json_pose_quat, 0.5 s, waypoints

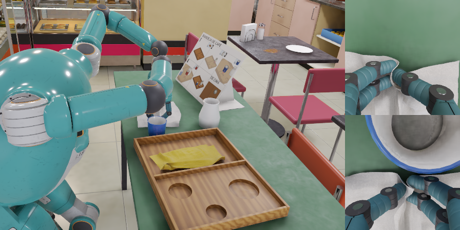R 370 255 820, 0 1 -100, -98 -21 0, 0, tips 0 -4 145, 12 15 144, -12 9 148. L 346 446 820, 0 0 -100, 99 14 1, 0, tips 0 -5 142, 12 -16 145, -12 -18 146. Base. Camera 436 -910 1466, -1 88 -47, 100 4 6
{"right": {"position": [0.370, 0.255, 0.820], "rotation": [0.003, -0.777, 0.629, 0.002], "gripper": 0.000, "thumb": [0.000, -0.004, 0.145], "index": [0.012, 0.015, 0.144], "middle": [-0.012, 0.009, 0.148]}, "left": {"position": [0.346, 0.446, 0.820], "rotation": [0.000, 0.655, 0.756, 0.003], "gripper": 0.000, "thumb": [0.000, -0.005, 0.142], "index": [0.012, -0.016, 0.145], "middle": [-0.012, -0.018, 0.146]}, "base": [0.000, 0.000, 0.000]}

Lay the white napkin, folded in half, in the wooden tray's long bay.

{"right": {"position": [0.369, 0.256, 0.893], "rotation": [0.004, -0.742, 0.670, 0.003], "thumb": [0.000, 0.010, 0.137], "index": [0.012, 0.012, 0.143], "middle": [-0.012, -0.008, 0.141]}, "left": {"position": [0.346, 0.445, 0.891], "rotation": [0.001, 0.667, 0.745, 0.003], "thumb": [0.000, -0.013, 0.137], "index": [0.012, -0.008, 0.143], "middle": [-0.012, -0.007, 0.142]}}
